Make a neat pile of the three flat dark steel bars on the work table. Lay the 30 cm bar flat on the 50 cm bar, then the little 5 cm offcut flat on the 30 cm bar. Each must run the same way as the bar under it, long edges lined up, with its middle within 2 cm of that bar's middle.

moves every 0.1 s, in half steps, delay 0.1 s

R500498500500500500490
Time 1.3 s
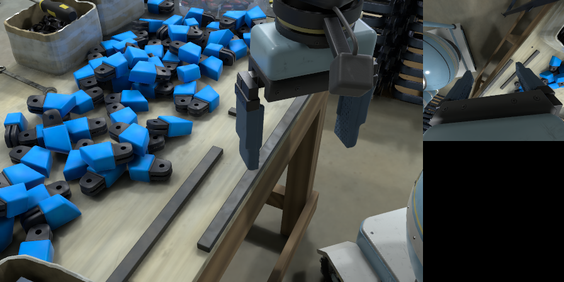C541 R519582339500600500404500472094e589474409

R497498503500502500500
R489500509500506500479
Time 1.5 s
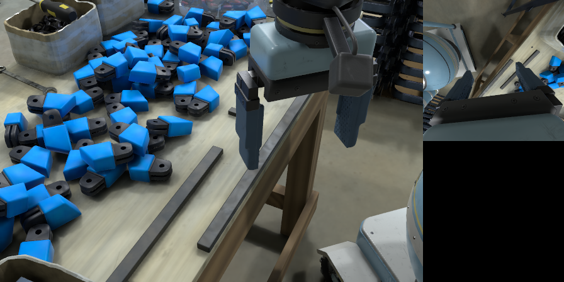C541 R519582339500600500404500472094e589474409

R477508519500516500500
R462520529500524500478
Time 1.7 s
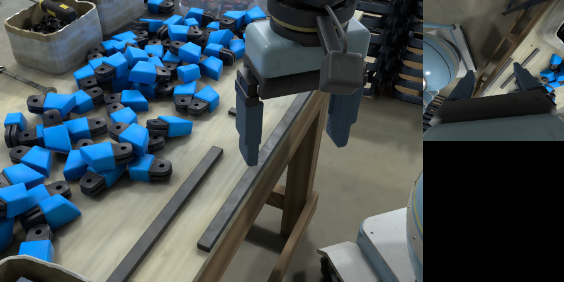C541 R516583341500600500402500478076e588474409

R446536542500532500500
R434552552500540500486
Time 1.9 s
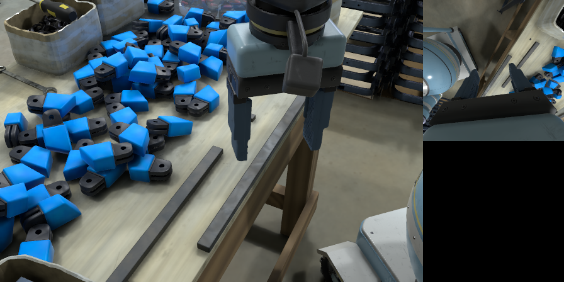C541 R512585344500600500401500486063e587475409

R429568559500544500500
R428578557500544500488
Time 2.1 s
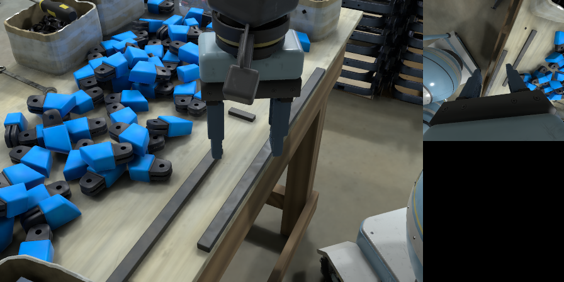C541 R505592350500600500400500502053e583478409

R429582556500544500500
R431584554501544502500
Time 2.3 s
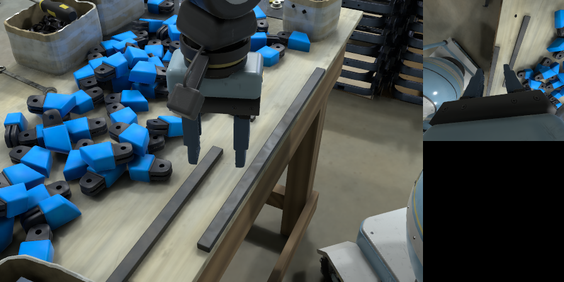C541 R497601356500600500402500518042e577483409

R440584550501538502500
R451580541500530500500
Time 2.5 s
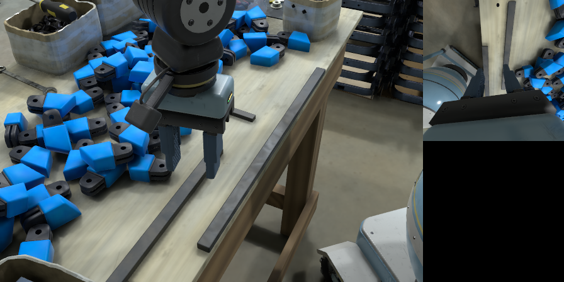C541 R488613363500600500407500537042e568491407

R463572531500522500500
R477562519501514502500
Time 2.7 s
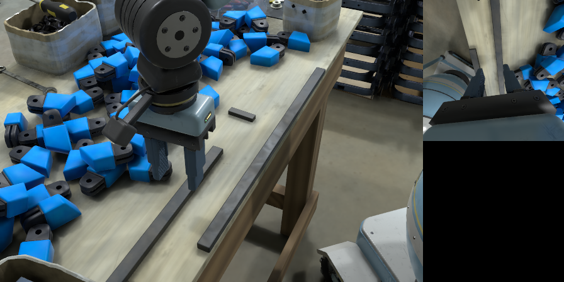C541 R485619366501600500410501544042e566494407

R488550507500508503500
R495540504
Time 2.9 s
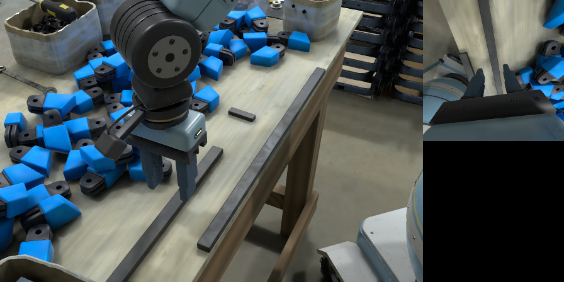C541 R482627368500600500412500548042e561500406

R498528501
R502516499
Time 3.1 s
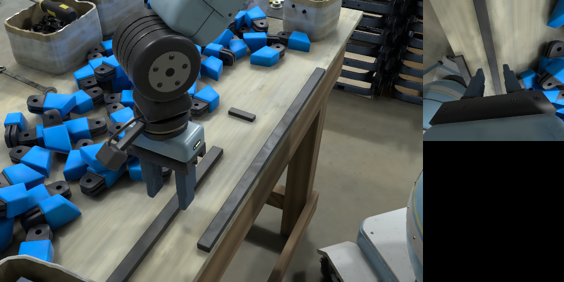C541 R482631368500600500413500548042e560502405

R502508499
hold
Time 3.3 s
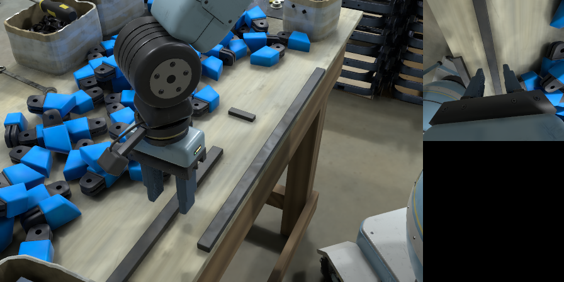C541 R482632368500600500412500548042e560502405

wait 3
R500496500
hold
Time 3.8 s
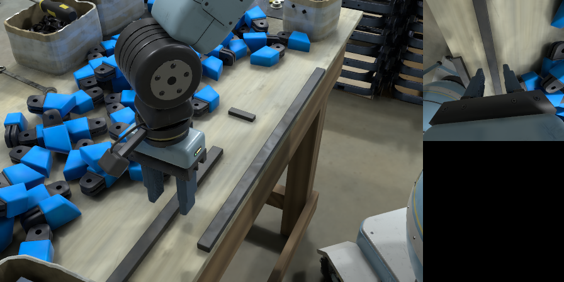C541 R482632368500600500412500548042e560502405

R500496500
hold
hold
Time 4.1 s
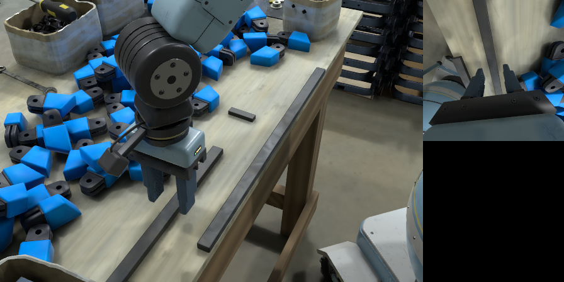C541 R482632368500600500412500548042e560502405

hold
R500508500
R500518500
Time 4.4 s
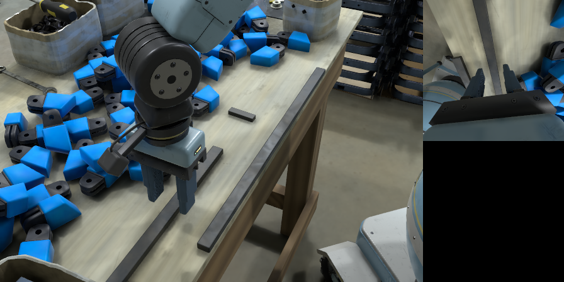C541 R482632368500600500412500548042e560502405

R500520500
R499512498500500500460
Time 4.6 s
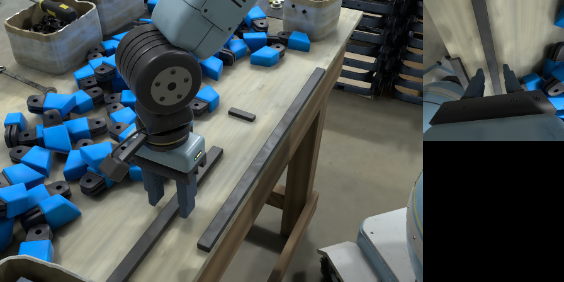C541 R482635368500600500412500548042e559504404

R499506498500500500460
R500504500500500500460
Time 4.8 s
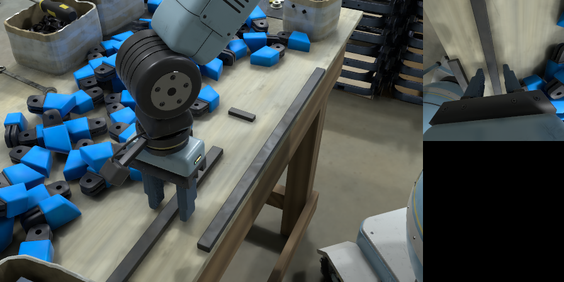C541 R482636368500600500412500548040e558504404

R500502500500500500464
hold
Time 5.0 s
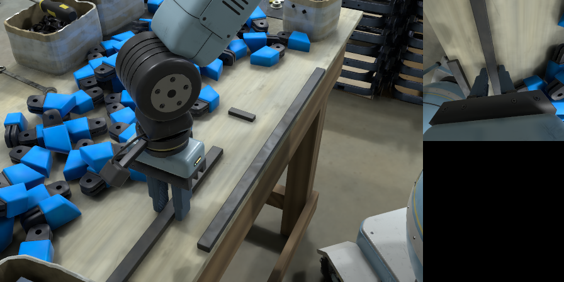C541 R482636368500600500412500548022e558505404

hold
hold
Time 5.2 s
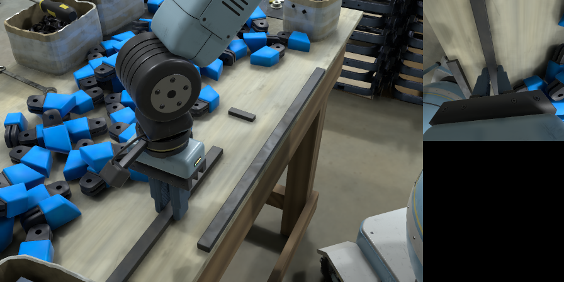C541 R482636368500600500412500548020e558505404

hold
R500482500
R501466502
R509450508
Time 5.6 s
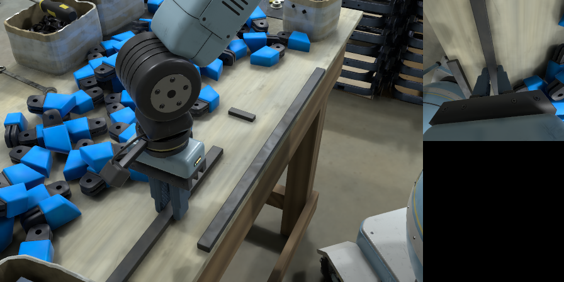C541 R482635368500600500412500548020e559503405

R524444519
R545458538
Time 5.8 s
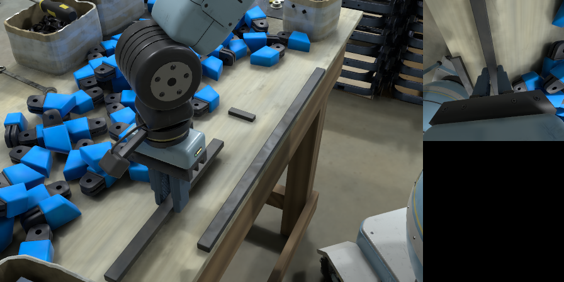C541 R483631369500600500412500548020e560501405

R564478556
R577492568e534446542
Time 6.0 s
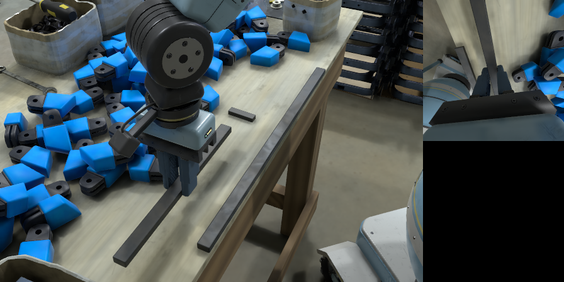C541 R489627374500600500412500548020e566492410

R584494573
R586494576
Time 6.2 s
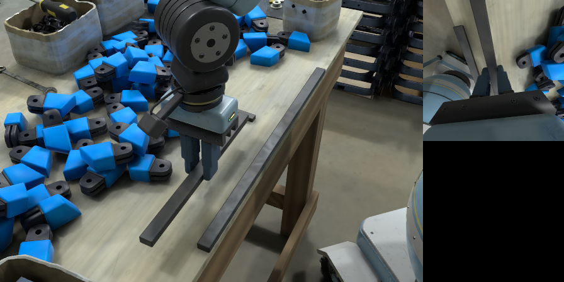C541 R496626380499600500412500548020e568489412

R587492574
R584494573
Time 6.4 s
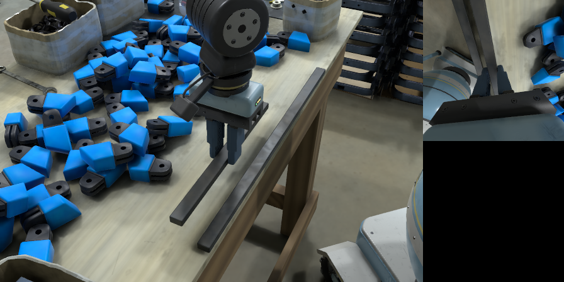C541 R505626388499600500412500548020e573484417

R577494568
R560496554
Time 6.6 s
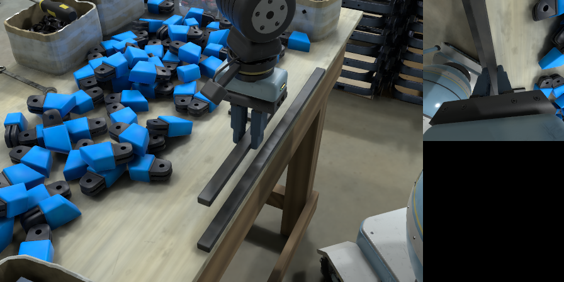C541 R514626396499600500412500548020e577479421

R543498537
R524504519
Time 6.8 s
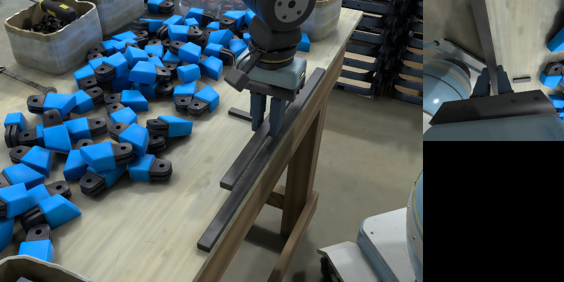C541 R521626403499600500412500548020e580476424

R508508506
R501508502
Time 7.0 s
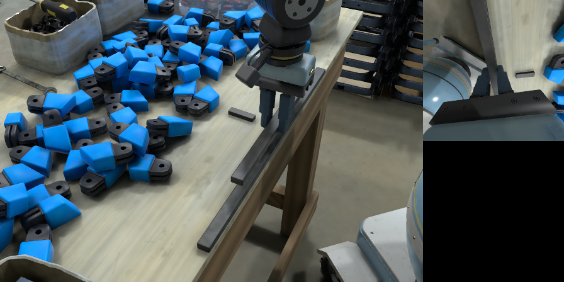C541 R524628405500600500412500548020e580475425

hold
R500494500
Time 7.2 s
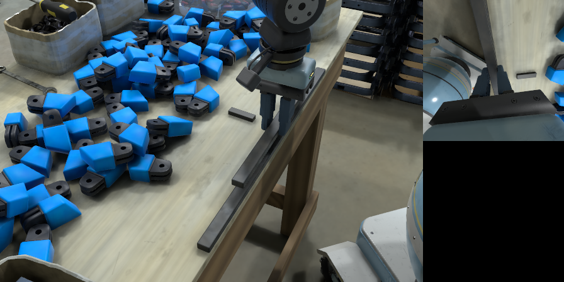C541 R524629405500600500412500548020e580476424

hold
hold
R499502498
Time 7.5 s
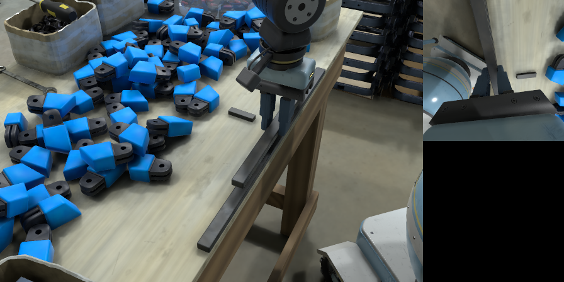C541 R524629405500600500412500548020e580476424

R499510498
R500514497
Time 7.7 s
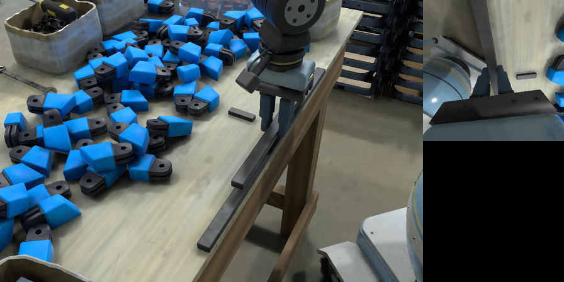C541 R524630405500600500412500548020e580476424

R502512499
R500506500
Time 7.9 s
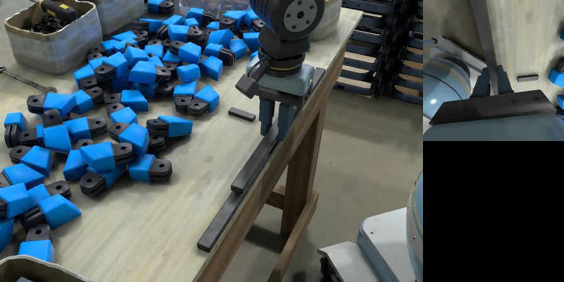C541 R524633405500600500412500548020e577478423

R500504500500500500520
hold
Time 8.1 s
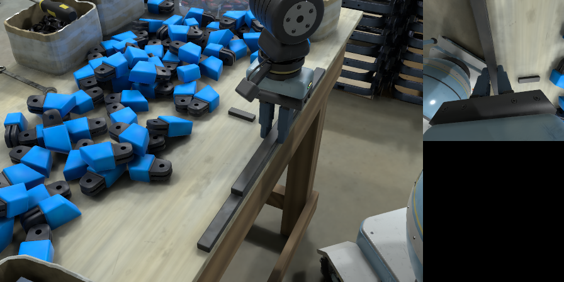C541 R524633405500600500412500548020e577478423

hold
R500498500
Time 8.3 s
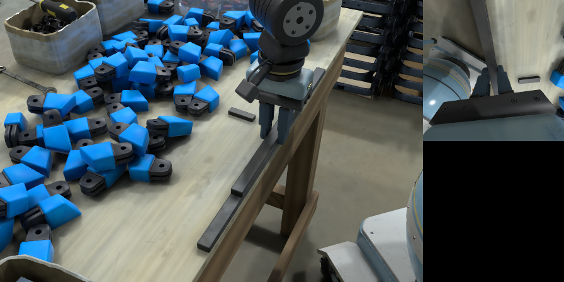C541 R524633405500600500412500548024e577478423

hold
hold
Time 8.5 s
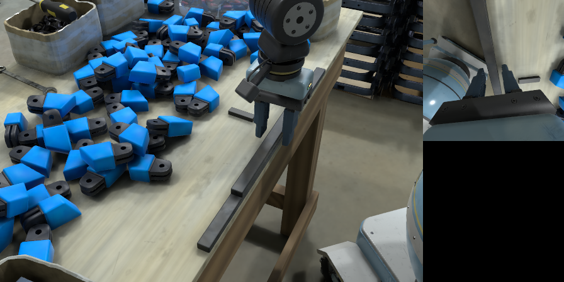C541 R524633405500600500412500548040e577478423

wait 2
R502482499
R500466500500498500500
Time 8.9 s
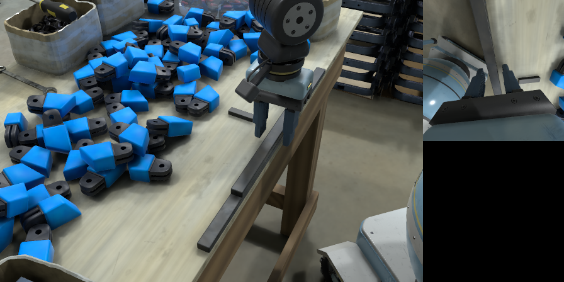C541 R524633405500600500412500548040e577478423

R497464505500488500500
R492476512500474500496
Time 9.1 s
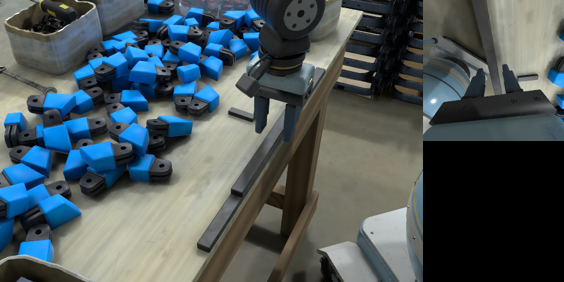C541 R524629405500600500412500547040e580476425

R487486521500454500500
R482494528500438500500e484504552
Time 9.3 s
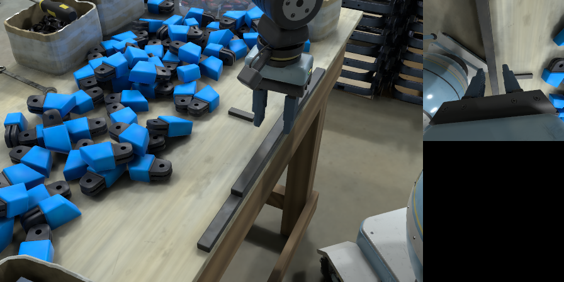C541 R523627406500600500408500540040e580475426

R480498532500430500500
R480498532500426500500
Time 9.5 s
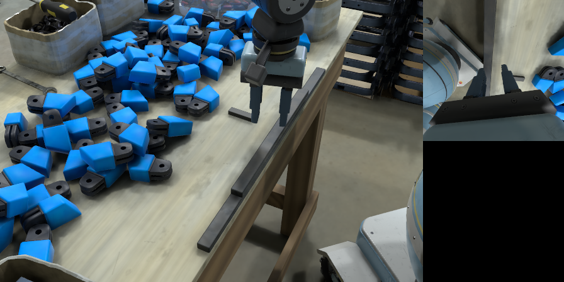C541 R521627410500600500402500518036e579475432

R480498532500426500500
R480498535500428500500
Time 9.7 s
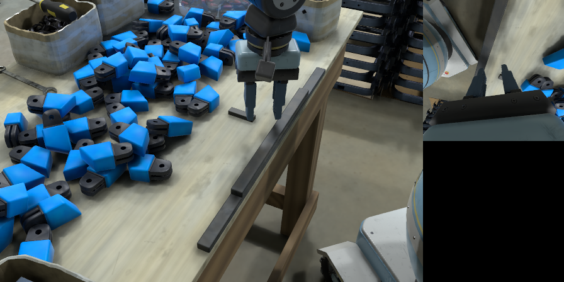C541 R519627413500600500401500490036e577476438

R480498535500426500500
R478498533500426500500
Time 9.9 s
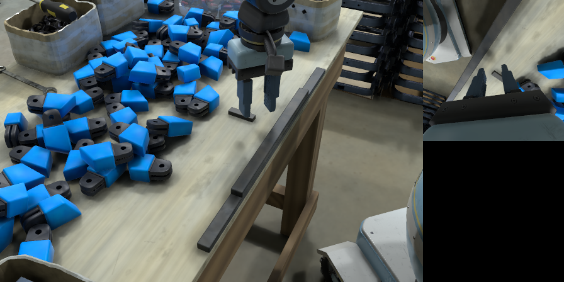C541 R517627417500600500407500463036e575477443

R479498531500432500500
R483500527500438500500
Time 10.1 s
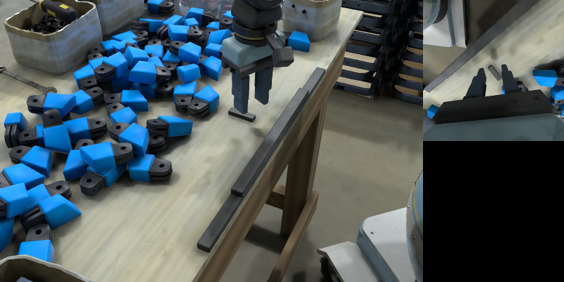C541 R514627421500600500425500434036e573479452

R490510519500456500500
R493520511500476500500
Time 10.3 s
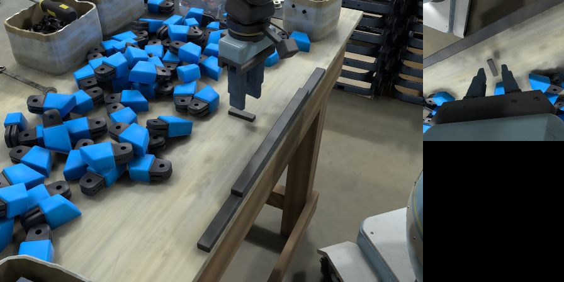C541 R513627424500600500438500422036e572480455

R495522504500488500500
R498520501
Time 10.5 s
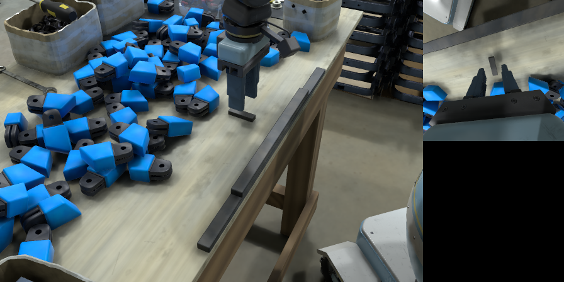C541 R512629425500600500446500416036e570481457

hold
hold
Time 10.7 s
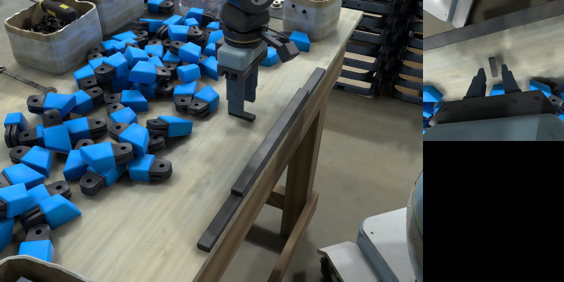C541 R512632425500600500448500415036e569483457

hold
R502508499
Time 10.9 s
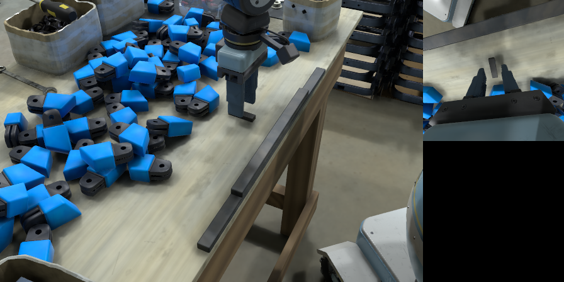C541 R512632425500600500448500415036e568483457

R503518500
R502518499
